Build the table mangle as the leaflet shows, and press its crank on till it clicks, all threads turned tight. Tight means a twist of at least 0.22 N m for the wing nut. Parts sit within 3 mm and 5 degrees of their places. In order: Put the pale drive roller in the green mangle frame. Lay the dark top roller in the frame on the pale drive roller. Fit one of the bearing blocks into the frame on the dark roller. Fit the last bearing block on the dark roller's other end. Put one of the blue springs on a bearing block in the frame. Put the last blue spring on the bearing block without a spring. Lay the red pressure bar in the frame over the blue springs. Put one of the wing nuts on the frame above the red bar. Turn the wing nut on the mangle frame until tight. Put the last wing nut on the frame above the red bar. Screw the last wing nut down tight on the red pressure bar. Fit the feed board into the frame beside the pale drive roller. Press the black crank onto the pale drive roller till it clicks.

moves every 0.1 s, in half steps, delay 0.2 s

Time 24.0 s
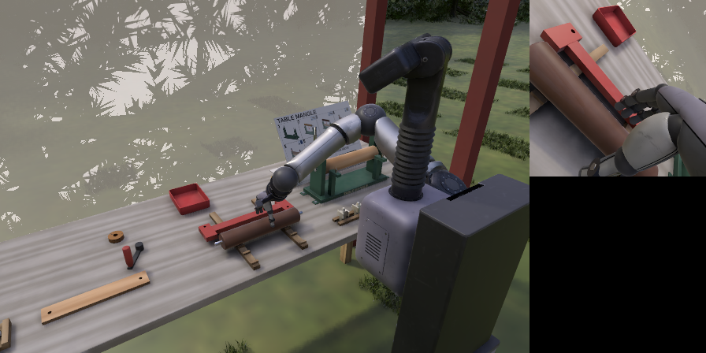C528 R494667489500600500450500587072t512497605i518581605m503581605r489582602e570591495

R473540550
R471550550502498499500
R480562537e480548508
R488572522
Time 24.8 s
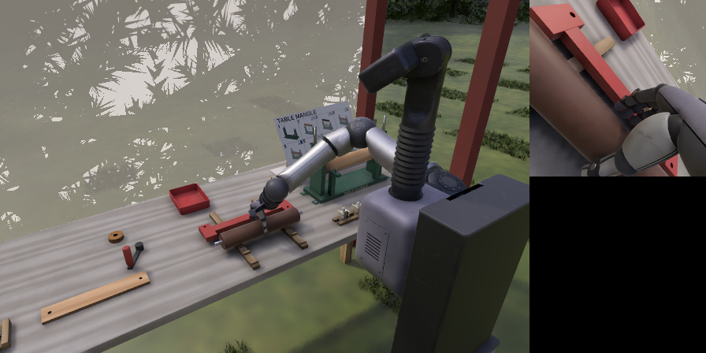C528 R489683499501600500449500586072t512497605i518581605m503581605r489582602e565603497

R501526498
hold
hold
hold
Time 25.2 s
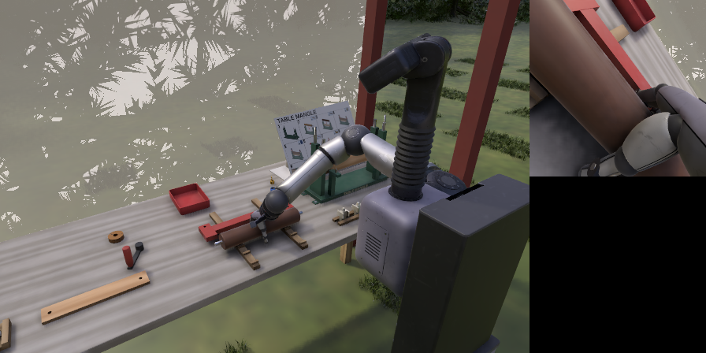C528 R489692499500600500449500586072t512497605i518581605m504581605r489582602e563607496

hold
hold
R500500500
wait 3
Rt500503500i500495500m500496500r500496500
Ri500494500m500495500r500495500
Rt500503499i500494500m500495500r500495500
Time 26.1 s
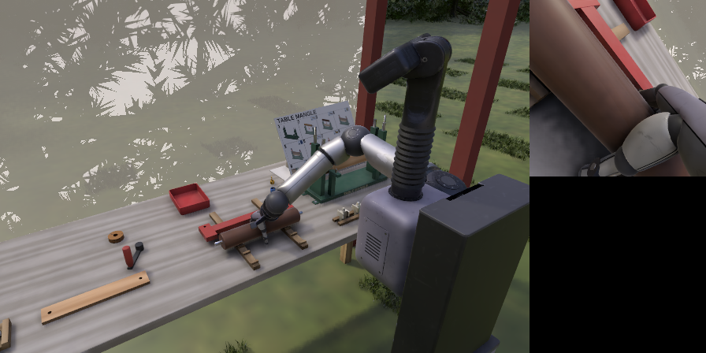C528 R489692499500600501449500586072t512497605i518581605m504581605r489582602e563608496

R500498500t500503499i500494500m500495500r500495500
Rt500504500i500494500m500495500r500495500
Rt500506500i500494500m500495500r500495500
Rt500506500i500495500m500495500r500495500
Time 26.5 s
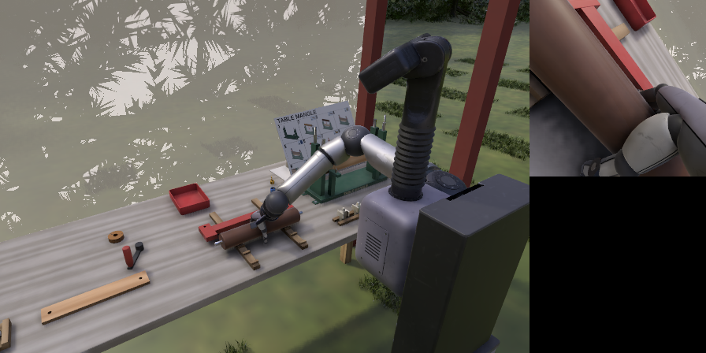C528 R489692499500600501449500586060t513502604i517573605m504575605r489575602e563608496

Rt500505500i500495500m500495500r500495500
Rt500505500i500495500m500495500r500495500
Rt500505500i500495500m500495500r500495500
Rt500505500i500495500m500495500r500495500
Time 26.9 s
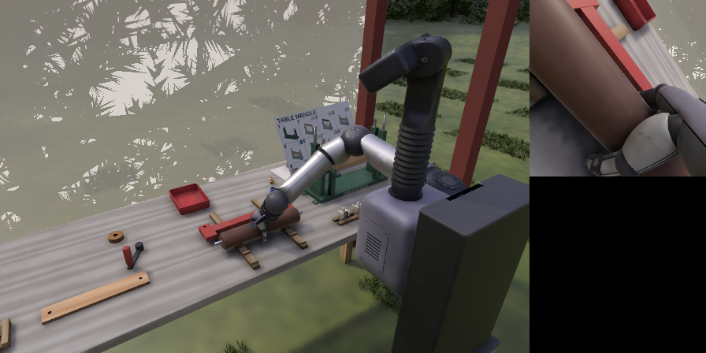C528 R489692500500600501449500586047t512508604i517566605m504569605r489569602e563608496

Rt500504500i500496500m500495500r500495500
Rt500499500i500501500m500495500r500495500
Rm500495500r500495500
Rm500495500r500495500
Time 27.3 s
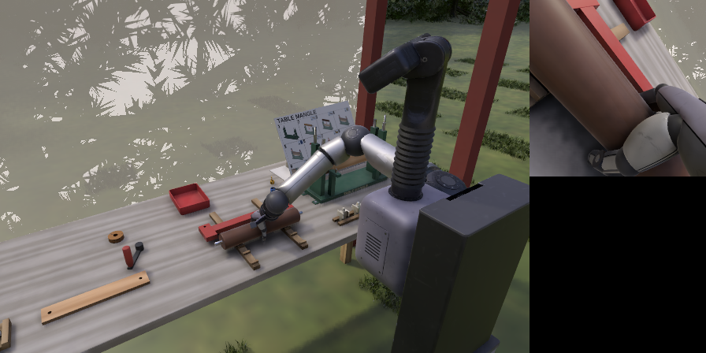C528 R489692500500600500449500586038t513512604i517562605m504562605r489563602e563608496

Rm500495500r500495500
Rm500495500r500495500
Rm500495500r500499500
Rm500495500
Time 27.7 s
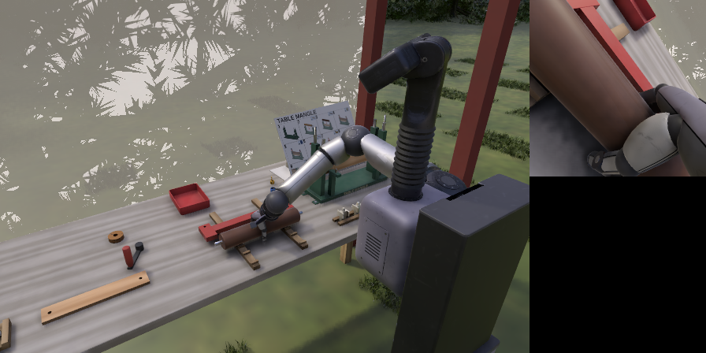C528 R489692500500600501449500586037t512510604i517564605m504556605r489557602e563608496

Rm500495500
Rt500503500m499500500
Rt501520497i500490499m500496498r500497499
Rt503537489i500481495m500491495r500495498
Rt505544481i499475492m501486493r501492498
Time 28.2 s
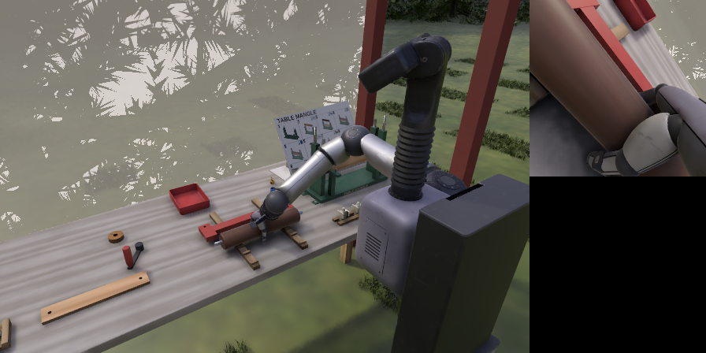C528 R489692500500600500449500586035t512510604i517564605m503552606r489557602e563608496

R499494498t504539483m501486493r501492498
R499480498t503535485i500481494r501492498
R501458498t503534486
R509424502r501492498e527460506
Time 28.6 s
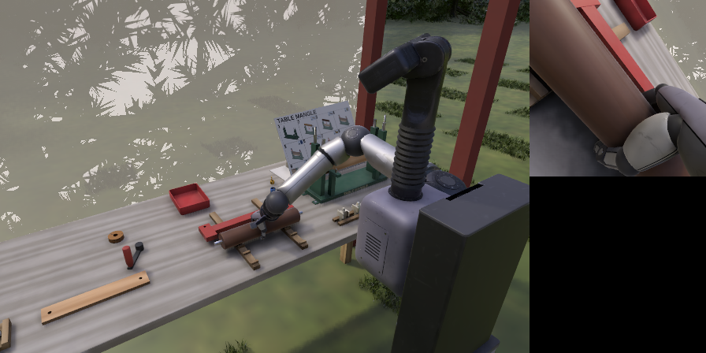C528 R489693499501600500449500586020t514521602i516557603m504549603r490555602e563607496

R518396503
R529370506
R536354508t503536485i499483496m499489495
R543348510e575424500
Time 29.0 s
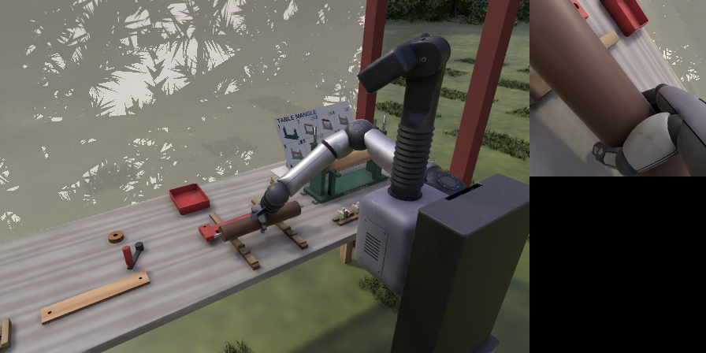C528 R490683500500600500449500586020t514520602i518556603m505549603r490555602e566602497

R545348510
R545348510
R542348508i499481494e571444487
R541350504e567454486
